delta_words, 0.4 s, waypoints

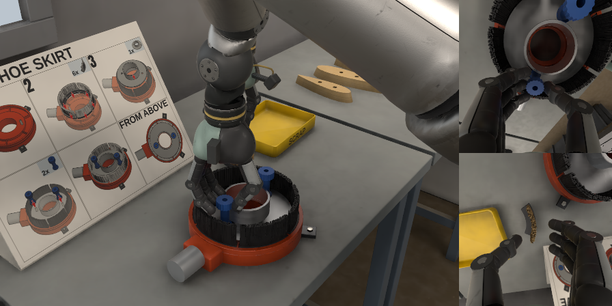R 12 496 902, -4 100 -7, -65 -8 -76, 43, tips 0 -31 145, 23 28 146, 0 30 147, -23 29 146. L -6 504 675, 0 100 1, 94 0 -35, 23, tips 0 20 145, 23 -15 146, 0 -20 147, -23 -15 145. Base. Camera 593, 0 53 85, 100 0 0

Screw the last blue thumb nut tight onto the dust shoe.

R right 0 open 1t500499500i500500500m500500500r500500500 L left 1 away 1 ccw 31 open 2t500501500i500499500m500499500r500498500 B500500500
